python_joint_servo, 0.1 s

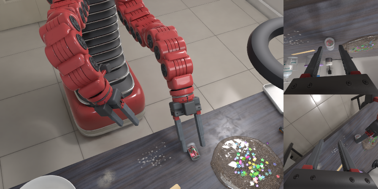R joints -24 35 20 2 16 -35 28, 749 -95 80, 17 41 -90, 57 71 42, 43. L joints -31 25 16 10 11 -24 -2, 873 61 35, 71 -7 -71, 10 99 0, 47. Torso joints 424. Camera 1181 -240 750, -59 26 -77, 40 91 0
right.servo_j([-0.427, 0.617, 0.343, 0.033, 0.285, -0.613, 0.491])
right.gripper.move(0.043)
left.servo_j([-0.538, 0.431, 0.282, 0.181, 0.188, -0.419, -0.029])
left.gripper.move(0.047)
torso.move(0.424)

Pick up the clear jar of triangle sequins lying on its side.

left.servo_j([-0.525, 0.455, 0.261, 0.132, 0.148, -0.375, -0.056])
